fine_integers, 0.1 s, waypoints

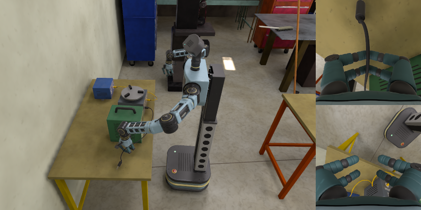R 262 -448 158, 6 4 -100, -55 84 0, 34, tips 19 -25 109, 19 25 110, -19 25 109, -19 -26 110. L 491 427 70, 0 0 -100, 84 -54 0, 0, tips 19 4 108, 19 -5 108, -19 -5 109, -19 4 108. Base. Camera 199 1383 1268, 6 -78 -63, -100 -9 1
26159,-44779,15829,-8790,29460,296,3411,1856,-2492,10930,1857,2539,11015,-1857,2515,10938,-1857,-2567,10996,49081,42716,6968,27583,15015,-94,0,1858,419,10755,1857,-533,10781,-1857,-502,10881,-1857,445,10818,0,0,0

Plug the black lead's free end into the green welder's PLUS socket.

26173,-44788,15825,-8795,29468,256,3319,1857,-2496,10913,1857,2532,11025,-1857,2564,10950,-1857,-2670,10936,50065,43051,6912,27543,15054,-47,0,1859,-558,9930,1857,1049,9360,-1857,1002,9367,-1857,-984,9351,-20,-32,1
